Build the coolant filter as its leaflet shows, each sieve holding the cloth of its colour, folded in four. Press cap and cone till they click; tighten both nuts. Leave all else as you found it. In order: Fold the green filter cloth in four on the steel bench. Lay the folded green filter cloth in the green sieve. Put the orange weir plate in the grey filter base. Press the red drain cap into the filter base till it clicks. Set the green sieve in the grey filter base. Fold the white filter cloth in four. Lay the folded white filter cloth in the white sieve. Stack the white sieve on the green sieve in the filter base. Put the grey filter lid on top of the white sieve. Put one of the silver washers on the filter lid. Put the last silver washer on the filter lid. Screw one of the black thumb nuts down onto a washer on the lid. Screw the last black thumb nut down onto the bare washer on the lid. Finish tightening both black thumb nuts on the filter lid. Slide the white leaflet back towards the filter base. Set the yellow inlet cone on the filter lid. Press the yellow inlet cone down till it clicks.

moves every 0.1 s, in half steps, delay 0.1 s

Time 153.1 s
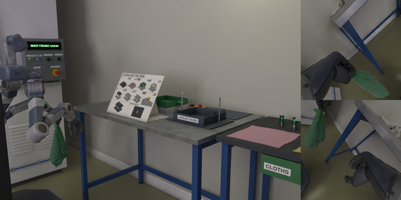C510 R366637709500600500528500596031t515523625i521570625m504570625r488570622l472572609e346605609 L316635775507600505418509444000t517461623i522449626m504454625r488453622l473451609e219618750

hold
hold
hold
hold
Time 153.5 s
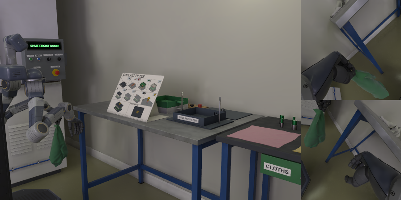C510 R366637709500600500528500596031t515523625i521570625m504570625r488570622l472572609e346604609 L316634775508600505417509444000t517461623i522449626m504454625r488453622l473451609e219617750

hold
R498492499e500494500 L499492502e500492500
R498482499e500484500 L499482502e500482500
R498472499e500472500 L498472499e500472500
R498464499e502464501 L498464499e498464499
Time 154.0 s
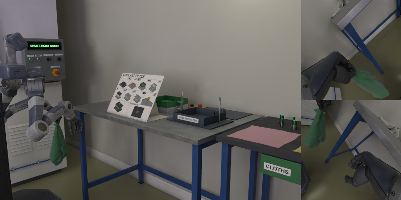C510 R366634709500600500528500596031t515523625i521570625m504570625r488570622l472572609e346603609 L316632775507600505417509444000t517461623i522449626m504454625r488453622l473451609e219616750

R498456499e502460501 L498456499e501460498
R498448499e505460504 L498448499e507462498
R500446500e505462504 L498446499e508464499
R500454500e503460503 L500454500e503462500
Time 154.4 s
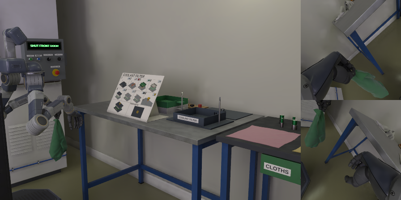C510 R366624709500600500528500596031t515523625i521570625m504570625r488570622l472572609e346594610 L316622775508600504417509444000t517461623i522449626m504454625r488453622l473451609e220608750

R498460499e500460500 L498460499e498458499
R498460499e500460500 L498458499e498458499
R498456499e500460500 L498456499e500458500
R498458499e500458500 L498460499e497458500
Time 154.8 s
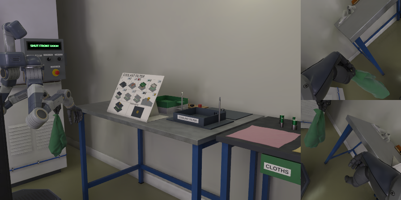C510 R366615709500600500528500596031t515523625i521570625m504570625r488570622l472572609e346585610 L316612775508600505417509444000t517461623i522449626m504454625r488453622l473451609e221599750

R498458499e500458500 L498460499e497458500
R498458499e502458501 L497456500e500460500
R498458499e500460500 L498458499e500460500
R498462499e500460500 L498462499e497458500
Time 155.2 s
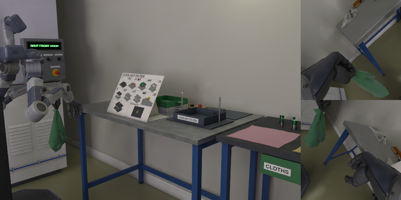C510 R366605709500600500528500596031t515523625i521570625m504570625r488570622l472572609e347576610 L316603775507600505417509444000t517461623i522449626m504454625r488453622l473451609e221590750

R498460499e500460500 L498460499e498460499
R498458499e502460501 L498456499e501460498
R498456499e502460501 L498456499e500460500
R498458499e500460500 L498458499e500460500
